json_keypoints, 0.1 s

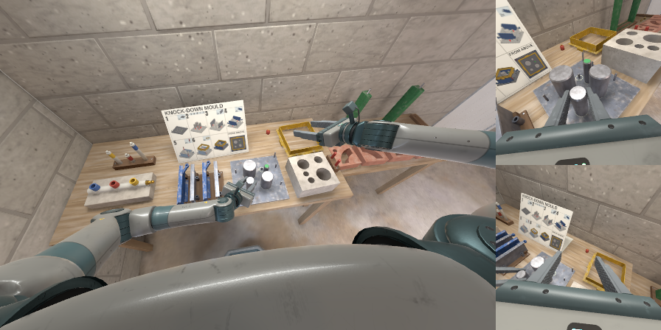R 563 -313 1138, 74 35 -57, 42 -91 0, 84. L 489 -81 889, 66 -48 -57, -59 -81 1, 41. Base. Head -9 57. Camera 124 -13 1617, 53 -8 -84, -15 -99 0
{"right": {"points": [474.2, -354.7, 1206.7, 541.3, -266.2, 1137.8, 585.1, -360.1, 1137.7]}, "left": {"points": [409.3, -22.7, 958.2, 470.8, -105.4, 889.6, 506.4, -56.4, 889.3]}, "base": [0.0, 0.0, 0.000], "head": [-0.152, 0.998]}

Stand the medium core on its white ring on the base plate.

{"right": {"points": [473.8, -354.6, 1207.1, 540.9, -266.2, 1138.1, 584.7, -360.1, 1138.1]}, "left": {"points": [408.6, -23.4, 957.6, 466.2, -112.2, 889.5, 510.6, -51.1, 889.4]}, "base": [-0.1, 0.0, 0.000], "head": [-0.150, 0.997]}
